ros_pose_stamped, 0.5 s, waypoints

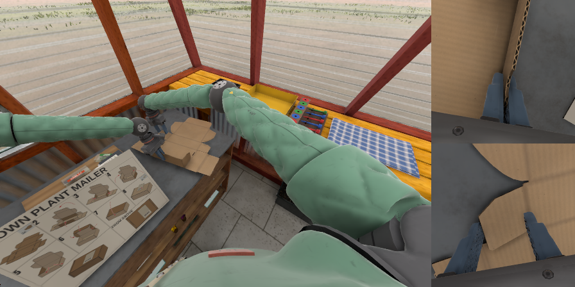R 899 173 839, -11 -16 -98, -55 -81 19, 51. L 667 157 853, -23 -31 -92, -82 57 1, 3. Base. Head -13 47. Camera 145 -12 1488, 66 -15 -74, -22 -98 1
right_pose: {position: {x: 0.8995, y: 0.1726, z: 0.8395}, orientation: {x: 0.952, y: -0.290, z: -0.027, w: 0.094}}
right_gripper: {position: 0.0508}
left_pose: {position: {x: 0.6675, y: 0.1575, z: 0.8534}, orientation: {x: 0.457, y: -0.868, z: 0.084, w: 0.176}}
left_gripper: {position: 0.0027}
base: {forward: 0.0000, left: 0.0000, turn_left: 0.000}
head: {pan: -0.221, tilt: 0.822}

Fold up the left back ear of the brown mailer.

right_pose: {position: {x: 0.8621, y: 0.1188, z: 0.8684}, orientation: {x: 0.956, y: -0.292, z: -0.013, w: 0.039}}
right_gripper: {position: 0.0500}
left_pose: {position: {x: 0.6695, y: 0.1581, z: 0.8308}, orientation: {x: 0.460, y: -0.867, z: 0.086, w: 0.173}}
left_gripper: {position: 0.0001}
base: {forward: 0.0000, left: 0.0001, turn_left: 0.000}
